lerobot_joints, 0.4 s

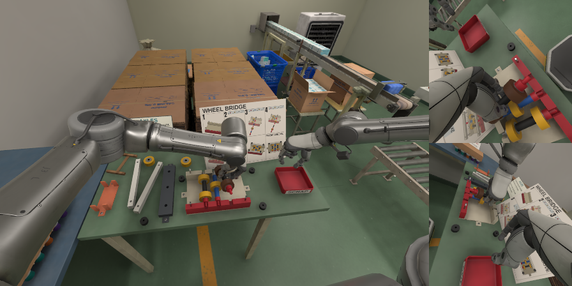R joints 73 97 -98 127 101 -24 -24, 500 -376 153, 0 0 -100, 56 83 0, 19, tips 14 26 135, 16 75 136, 7 47 80, -11 43 71. L joints 83 13 -88 95 74 -73 9, 525 -128 98, 11 54 -84, -3 84 54, 13, tips 16 -36 134, 26 -64 136, 7 -66 135, -11 -45 62. Torso joints 801. Base. Camera 137 -19 664, 71 -13 -69, -18 -98 0
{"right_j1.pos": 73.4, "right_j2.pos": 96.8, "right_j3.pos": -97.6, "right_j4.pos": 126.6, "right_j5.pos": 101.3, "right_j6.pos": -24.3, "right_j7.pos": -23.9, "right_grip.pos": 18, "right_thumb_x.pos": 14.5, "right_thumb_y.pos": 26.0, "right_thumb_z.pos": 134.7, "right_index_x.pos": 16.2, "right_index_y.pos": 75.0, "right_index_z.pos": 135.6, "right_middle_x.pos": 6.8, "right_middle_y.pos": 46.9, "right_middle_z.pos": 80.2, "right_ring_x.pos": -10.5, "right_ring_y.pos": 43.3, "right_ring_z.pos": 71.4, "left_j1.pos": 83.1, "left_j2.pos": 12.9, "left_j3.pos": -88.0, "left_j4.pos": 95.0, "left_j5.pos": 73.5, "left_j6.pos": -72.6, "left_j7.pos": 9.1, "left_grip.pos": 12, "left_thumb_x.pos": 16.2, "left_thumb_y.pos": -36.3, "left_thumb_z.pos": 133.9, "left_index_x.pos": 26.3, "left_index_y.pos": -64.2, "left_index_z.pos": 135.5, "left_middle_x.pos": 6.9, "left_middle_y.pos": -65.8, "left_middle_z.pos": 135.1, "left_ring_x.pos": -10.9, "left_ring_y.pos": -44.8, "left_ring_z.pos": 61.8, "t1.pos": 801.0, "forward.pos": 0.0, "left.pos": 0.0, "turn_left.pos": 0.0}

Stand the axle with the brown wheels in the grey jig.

{"right_j1.pos": 73.3, "right_j2.pos": 96.9, "right_j3.pos": -97.6, "right_j4.pos": 126.6, "right_j5.pos": 101.6, "right_j6.pos": -24.3, "right_j7.pos": -24.2, "right_grip.pos": 18, "right_thumb_x.pos": 14.7, "right_thumb_y.pos": 26.0, "right_thumb_z.pos": 134.8, "right_index_x.pos": 16.1, "right_index_y.pos": 74.3, "right_index_z.pos": 135.5, "right_middle_x.pos": 6.8, "right_middle_y.pos": 47.0, "right_middle_z.pos": 80.4, "right_ring_x.pos": -10.6, "right_ring_y.pos": 43.2, "right_ring_z.pos": 71.5, "left_j1.pos": 72.0, "left_j2.pos": 29.7, "left_j3.pos": -78.2, "left_j4.pos": 106.7, "left_j5.pos": 72.1, "left_j6.pos": -56.9, "left_j7.pos": 14.5, "left_grip.pos": 1, "left_thumb_x.pos": 17.2, "left_thumb_y.pos": -53.1, "left_thumb_z.pos": 127.9, "left_index_x.pos": 24.3, "left_index_y.pos": -54.0, "left_index_z.pos": 131.8, "left_middle_x.pos": 6.0, "left_middle_y.pos": -57.6, "left_middle_z.pos": 131.9, "left_ring_x.pos": -10.9, "left_ring_y.pos": -47.0, "left_ring_z.pos": 60.4, "t1.pos": 801.2, "forward.pos": 0.0, "left.pos": 0.0, "turn_left.pos": 0.0}
